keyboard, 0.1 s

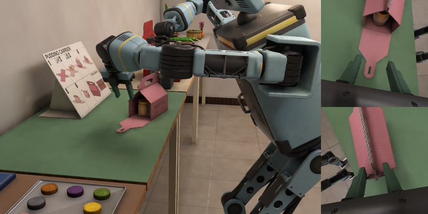R -16 361 1658, -16 91 -38, -91 1 42, 33. L -134 383 1407, 19 90 40, 91 -1 -42, 50. Base. Camera 517, 0 29 96, 100 0 0

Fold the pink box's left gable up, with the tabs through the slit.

R> x8 L> a2 f23 s5
